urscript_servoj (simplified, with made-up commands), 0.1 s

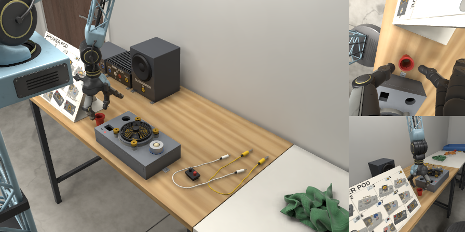R joints -20 69 17 122 51 -20 -46, 419 274 81, 2 2 -100, 93 38 3, 61, tips 0 -43 176, 30 122 160, 0 41 178, -30 123 159. Torso joints 884. Base. Camera -168 -977 996, 51 64 -58, 78 -62 0
servoj([-0.3414, 1.2123, 0.2981, 2.1371, 0.8938, -0.3434, -0.8094])
rq_move(154)
set_thumb([0.000, -0.043, 0.176])
set_index([0.030, 0.122, 0.160])
set_middle([0.000, 0.041, 0.178])
set_ring([-0.030, 0.123, 0.159])
set_torso([0.884])
set_base([0.000, 0.000, 0.0000])

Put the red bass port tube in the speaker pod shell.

servoj([-0.3388, 1.2320, 0.2985, 2.1233, 0.8837, -0.3487, -0.8067])
set_index([0.030, 0.125, 0.156])
set_ring([-0.030, 0.126, 0.156])
set_base([0.000, 0.000, 0.0001])
